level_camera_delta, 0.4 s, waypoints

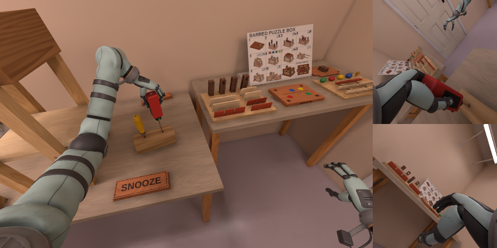R 402 462 212, 7 71 70, 8 -70 71, 60, tips 13 3 104, 18 75 105, 3 75 105. L -158 329 492, -1 100 3, -99 0 -12, 33, tips 28 -16 104, 16 -63 105, 2 -59 104. Base. Head 21 31. Camera 1288, -6 68 73, 100 8 0

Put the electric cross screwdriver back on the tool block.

R500499499500500500501t500500500i500501500m500501499 L499528500501500500485t496479495i500515496m500505498 B501499500
